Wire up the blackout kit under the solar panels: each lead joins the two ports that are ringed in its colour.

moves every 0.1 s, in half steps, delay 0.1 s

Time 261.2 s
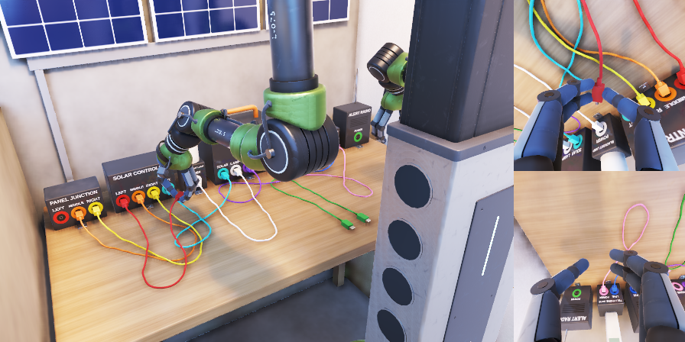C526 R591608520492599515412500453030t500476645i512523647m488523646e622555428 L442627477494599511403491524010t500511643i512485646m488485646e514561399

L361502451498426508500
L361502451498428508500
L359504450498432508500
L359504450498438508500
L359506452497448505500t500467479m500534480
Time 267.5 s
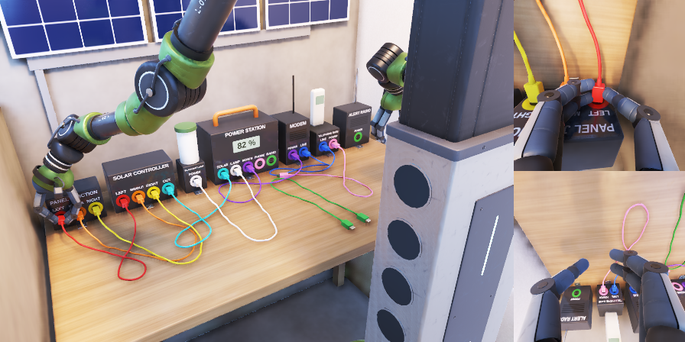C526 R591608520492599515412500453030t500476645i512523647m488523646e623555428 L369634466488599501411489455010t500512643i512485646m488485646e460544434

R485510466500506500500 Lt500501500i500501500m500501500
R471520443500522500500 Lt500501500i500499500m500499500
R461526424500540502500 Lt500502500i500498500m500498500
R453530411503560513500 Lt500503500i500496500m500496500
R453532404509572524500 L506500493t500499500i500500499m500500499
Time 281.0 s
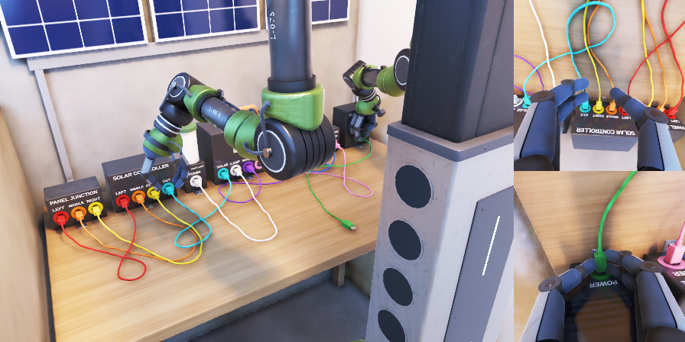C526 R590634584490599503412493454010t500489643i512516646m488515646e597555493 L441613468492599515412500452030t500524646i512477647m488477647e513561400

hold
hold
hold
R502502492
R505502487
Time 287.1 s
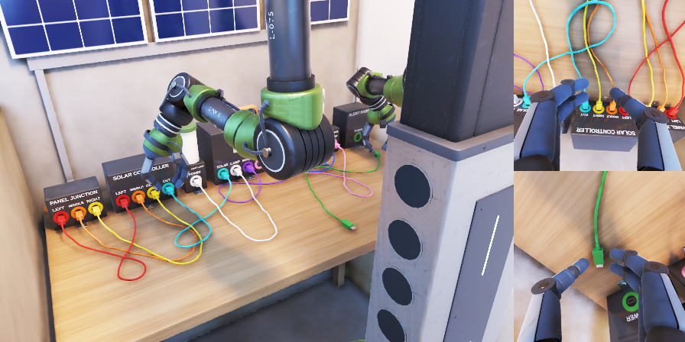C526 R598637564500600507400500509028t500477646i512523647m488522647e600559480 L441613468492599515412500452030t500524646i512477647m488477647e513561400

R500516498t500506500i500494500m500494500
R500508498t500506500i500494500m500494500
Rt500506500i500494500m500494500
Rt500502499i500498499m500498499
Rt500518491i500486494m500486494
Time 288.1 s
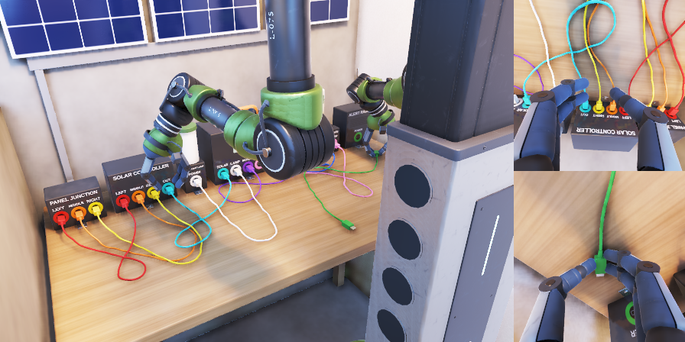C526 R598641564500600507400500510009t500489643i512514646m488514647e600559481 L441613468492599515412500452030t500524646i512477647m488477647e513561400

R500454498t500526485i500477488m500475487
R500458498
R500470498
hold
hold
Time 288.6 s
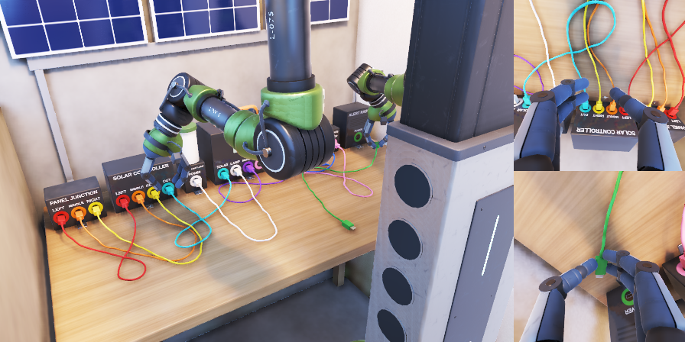C526 R598633564500600507400500509008t500489643i512513646m488515647e600560479 L441613468492599515412500452030t500524646i512477647m488477647e513561399

hold
hold
R502522498
R502544498
R502556498
R500550500500502498500t500526485
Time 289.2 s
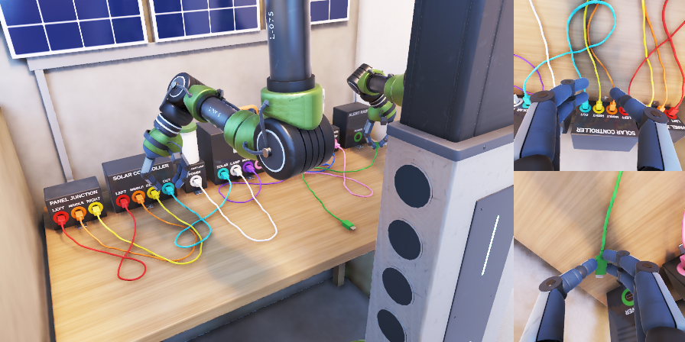C526 R599635564500600507400500509008t500489643i512513646m488515647e600560479 L441613468492599515412500452030t500524646i512477647m488477647e513561400

R500532498t500518491i500484493m500482492
Rt500502499i500498498m500496497
R500504498500500500500t500490502i500507500m500505499
Rt500488502i500509500m500507499
Rt500488502i500509501m500507500
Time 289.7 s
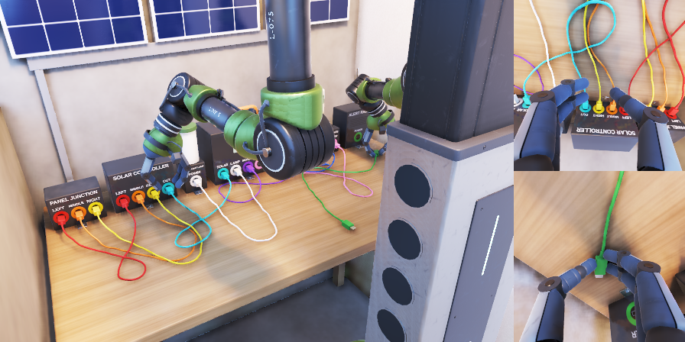C526 R599641564501600507401501510012t500486644i512515646m488516646e599559482 L441613468492599515412500452030t500524646i512477647m488477647e513561399

Rt500494502i500505501m500504501
Rt500499501
Rt500501500
R502500502
R501500506t500506500i500497501m500495500
Rt500506500i500495500m500494500
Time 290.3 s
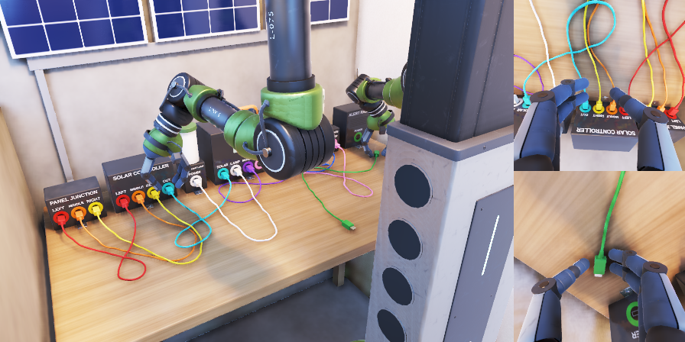C526 R599641564501600507401500510028t500477646i512522646m488522647e599559482 L441613468492599515412500452030t500524646i512477647m488477647e513561400

hold
Rt500506500i500494500m500494500
Rt500506500i500495500m500494500
Rt500503500i500498500m500494500
Rt500508497i500494498m500494498
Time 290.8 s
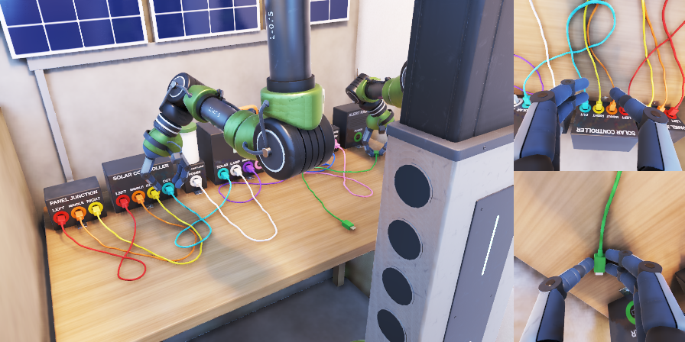C526 R598641565501600507401500510014t500485646i512517647m488515647e599559483 L441613468492599515412500452030t500524646i512477647m488477647e513561400

Rt500525487i500481492m500481491
Rt500537474i500469484m500470483
Rt500540470i500466481m500467480
Rt500534477i500469484m500469483
R500492498t500528483i500475488m500473486
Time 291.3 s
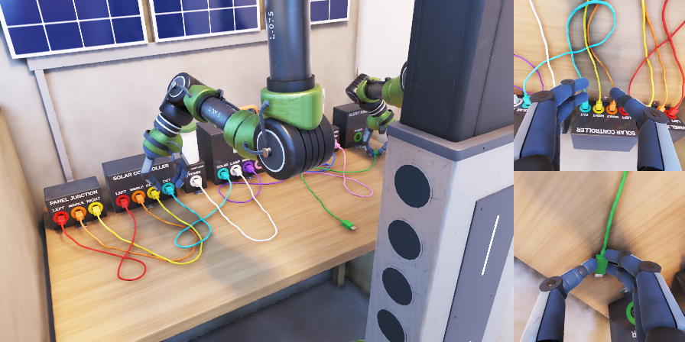C526 R599641565501600507401500510008t500490643i512515646m488514647e599559483 L441613468492599515412500452030t500524646i512477647m488477647e513561400

R500484498t500526485i500476489m500474487
R500468498
R500456498
R500452498
R500456500
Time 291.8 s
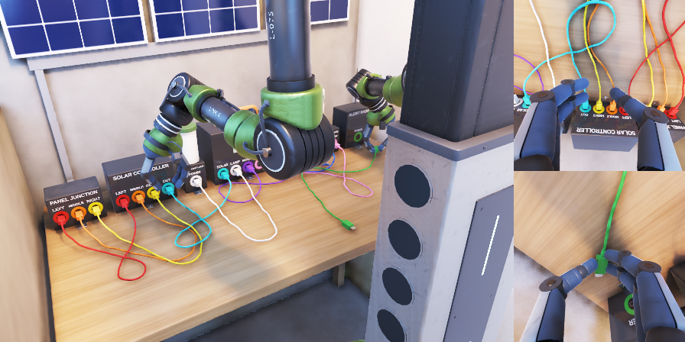C526 R599637565501600507401500510008t500490643i512515646m488514647e600559481 L441613468492599515412500452030t500524646i512477647m488477647e513561399

R500470498
hold
hold
hold
hold
R499484504502494502500
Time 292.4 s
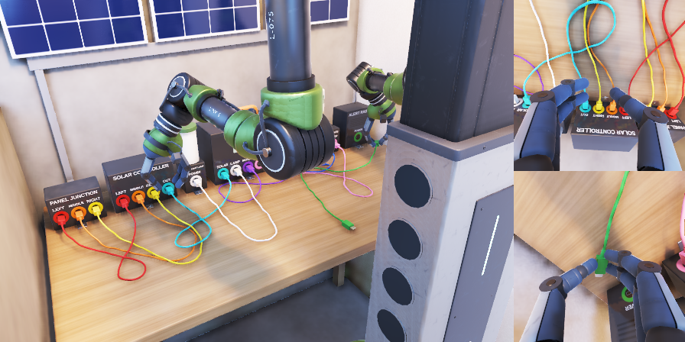C526 R599632565501600507401500510008t500490643i512515646m488514647e600559480 L441613468492599515412500452030t500524646i512477647m488477647e513561400

R500470510502486502500
R499464516501472504500
R498470518501458504500
R498484520502442509500
R498494520502432511500
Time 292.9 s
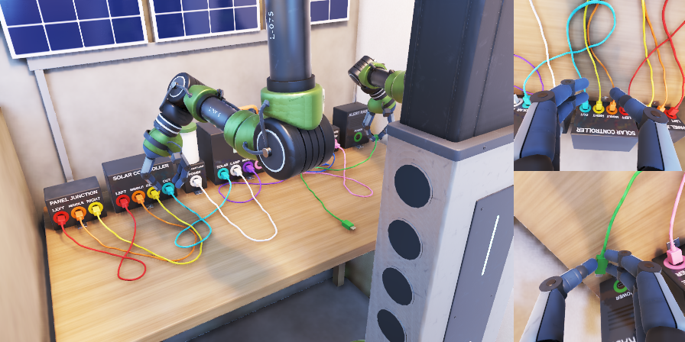C526 R598627567498600507400498494008t500490643i512515646m488514647e600560479 L441613468492599515412500452030t500524646i512477647m488477647e513561399

R498504520502426511500
R496512520502424511500
R495522525502430511500
R489530532502438509500
R486532536501456506500t500528483i500474488m500473486
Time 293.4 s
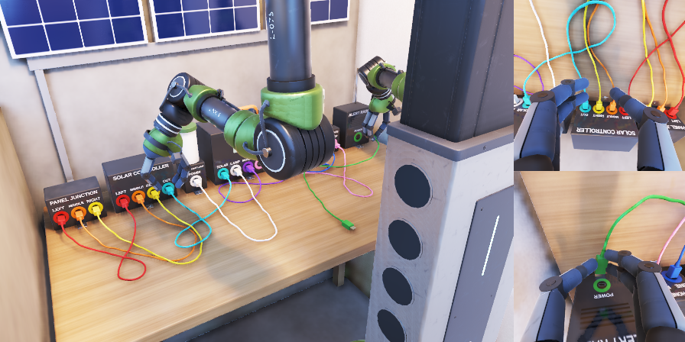C526 R597629572487599503416491447008t500490643i512515646m488514647e602560476 L441613468492599515412500452030t500524646i512477647m488477647e513561400

R483528533501474504500t500531479i500471485m500470483
R487518522500488502500t500534476i500468483m500467481
R494508511t500531480i500472486m500470484
Rt500526485i500476489m500474487
hold
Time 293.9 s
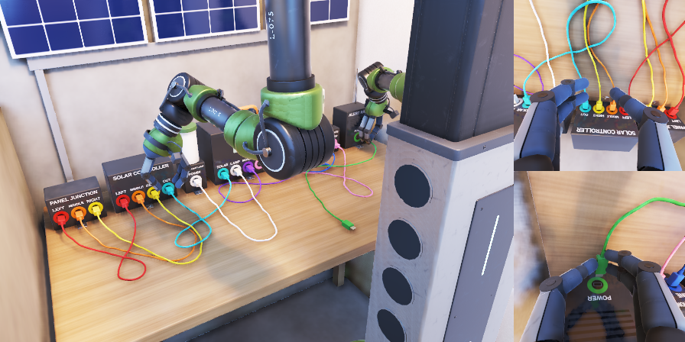C526 R594634577485599501425489435008t500490643i512515646m488515647e602559481 L441613468492599515412500452030t500524646i512477647m488477647e513561400

R500498498502500500500
hold
hold
hold
R497500505497500504500
R493500515496498509500
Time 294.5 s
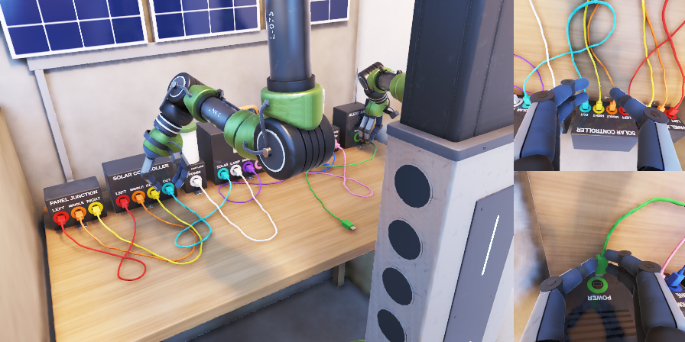C526 R594634577484599502425489434008t500490643i512515646m488515647e602559481 L441613468492599515412500452030t500524646i512477647m488477647e513561399

R489500522494498511500
R489500524495498513500
R492500517
hold
hold
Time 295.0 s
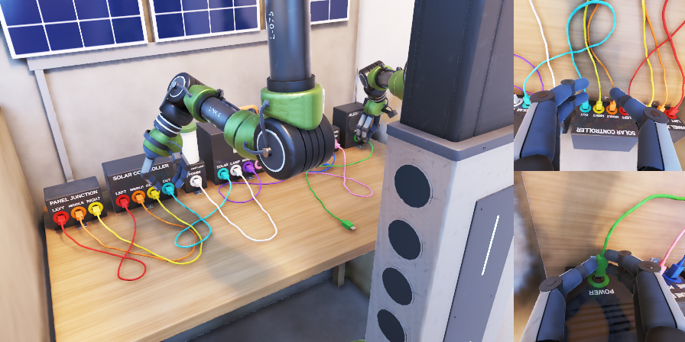C526 R592634581478598498427482434008t500490643i512515646m488515647e602558487 L441613468492599515412500452030t500524646i512477647m488477647e513561400

hold
hold
R500498500
R499498504
R497498505
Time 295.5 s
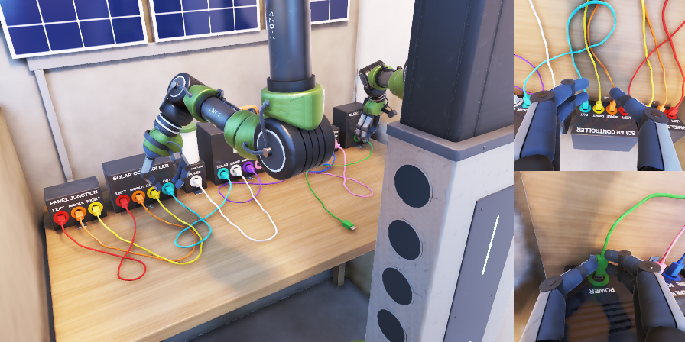C526 R592634581477597498427482434008t500490643i512515646m488515647e602558487 L441613468492599515412500452030t500524646i512477647m488477647e513561399

R496498507
R495498505
R495498505
R497498505t500528483i500474488m500472486
Rt500531479i500471485m500469483
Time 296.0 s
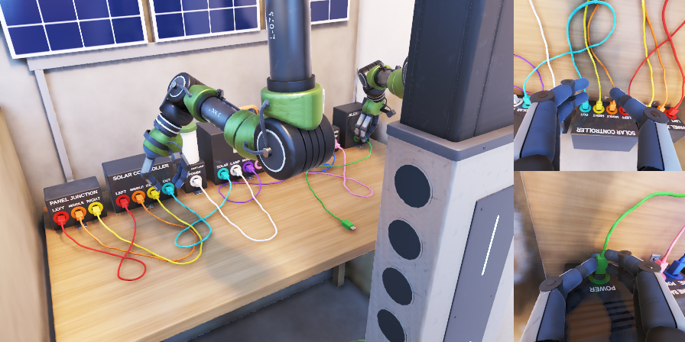C526 R592635582477597498427482434008t500490643i512515646m488515647e601557488 L441613468492599515412500452030t500524646i512477647m488477647e513561399

Rt500534476i500468483m500467481
Rt500536474i500467481m500465479
hold
R498496502i500467482
R498494502
R500494500
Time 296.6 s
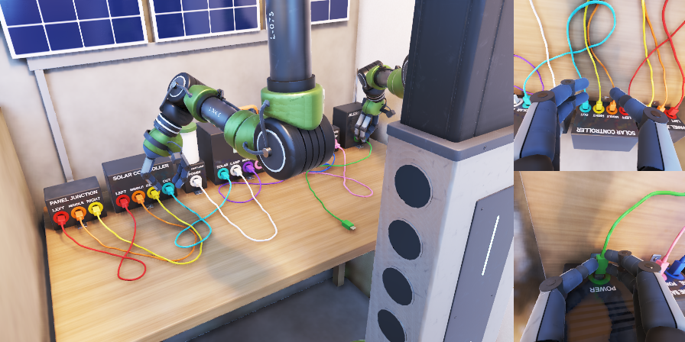C526 R592635583478597498427481434008t500490643i512515646m488515647e601557489 L441613468492599515412500452030t500524646i512477647m488477647e513561400

R504494501
R502496500
R502498498
R500498498
hold
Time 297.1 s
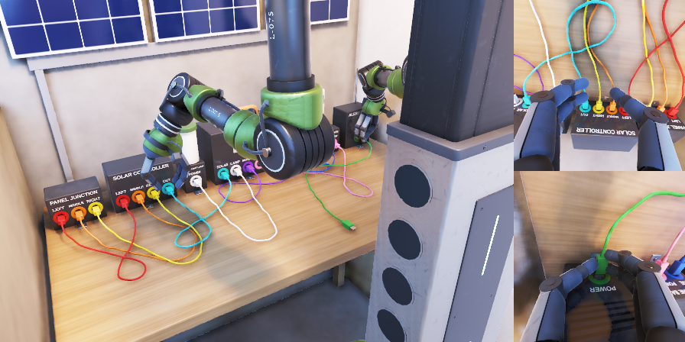C526 R592635583477597498427482434008t500490643i512515646m488515647e601557489 L441613468492599515412500452030t500524646i512477647m488477647e513561400

R500496502
R499496504
R499496506
hold
R499498506
R500498502
R498498500
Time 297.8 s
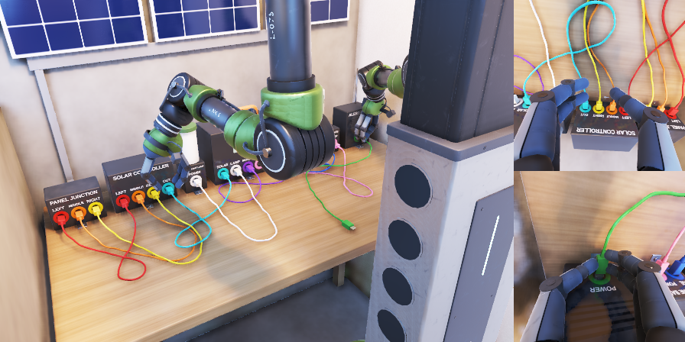C526 R592635583477597497427481434008t500490643i512515646m488515647e601557489 L441613468492599515412500452030t500524646i512477647m488477647e513561400

hold
hold
R498494498
hold
R497494495
R499494496
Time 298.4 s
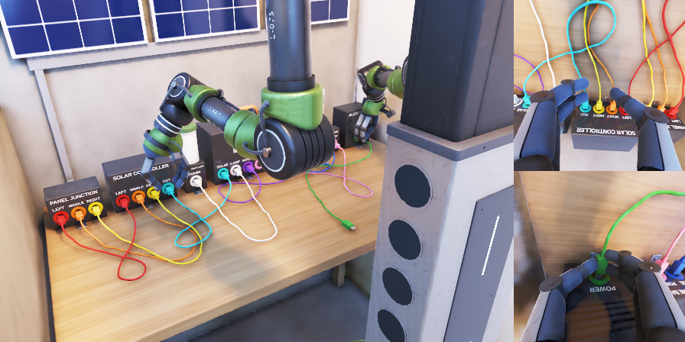C526 R592635583477597498427482434008t500490643i512515646m488515647e601557489 L441613468492599515412500452030t500524646i512477647m488477647e513561400

R498494498
R498496502
R497498504
hold
R497498505
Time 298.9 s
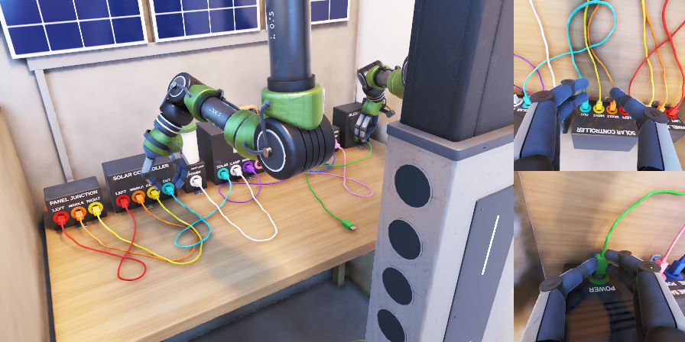C526 R591635582478597498427482434008t500490643i512515646m488515647e601557489 L441613468492599515412500452030t500524646i512477647m488477647e513561399

hold
R497496505
R499492504
R500494502
hold
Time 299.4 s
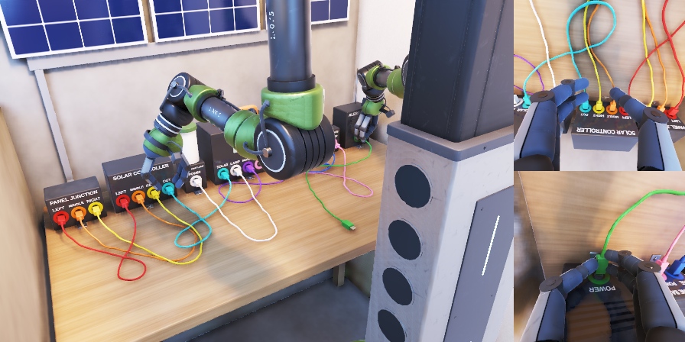C526 R591635583478597498427482434008t500490643i512515646m488515647e601557489 L441613468492599515412500452030t500524646i512477647m488477647e513561400

R499496504
hold
R499498506
R499496506
R501494504
R502494502
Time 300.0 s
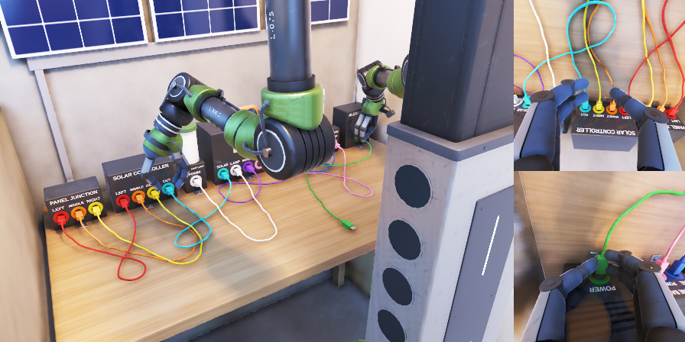C526 R591635583478597497427481434008t500490643i512515646m488515647e601557489 L441613468492599515412500452030t500524646i512477647m488477647e513561400

R499496504
hold
hold
hold
R501496504
R504498503
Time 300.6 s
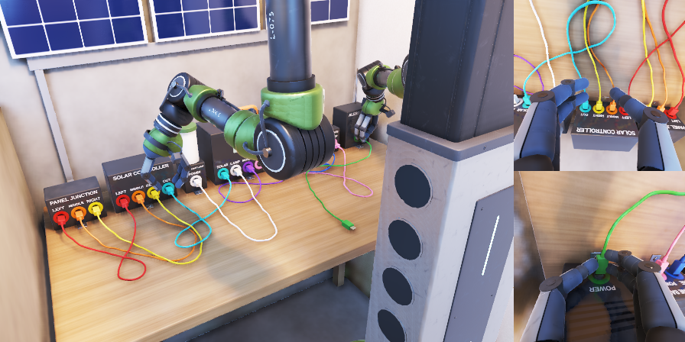C526 R591635583477597497427481434008t500490643i512515646m488515647e601557489 L441613468492599515412500452030t500524646i512477647m488477647e513561400

R501498504
hold
R499498504
R497498505
R499498506
R501498504
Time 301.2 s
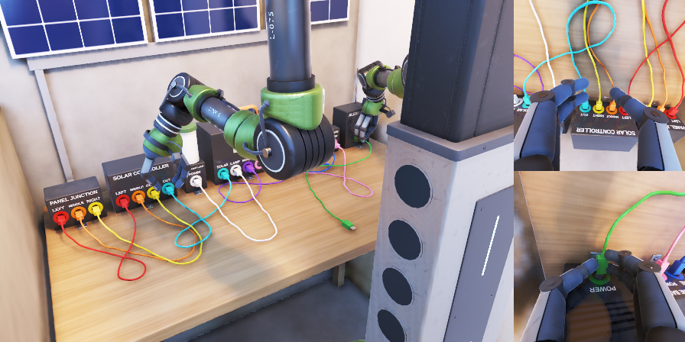C526 R591635583477597498427481434008t500490643i512515646m488515647e601557489 L441613468492599515412500452030t500524646i512477647m488477647e513561400

R502498502
hold
R499498504500500500500
hold
hold
R500498502
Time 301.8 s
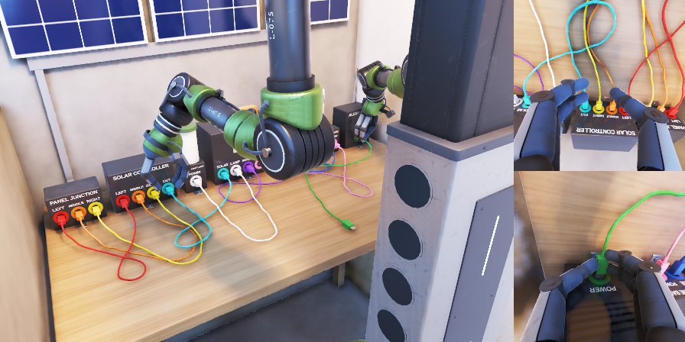C526 R591635583477597497427481434008t500491642i512515646m488515647e601557489 L441613468492599515412500452030t500524646i512477647m488477647e513561400

R502500500
hold
R500500502
R497498504
hold
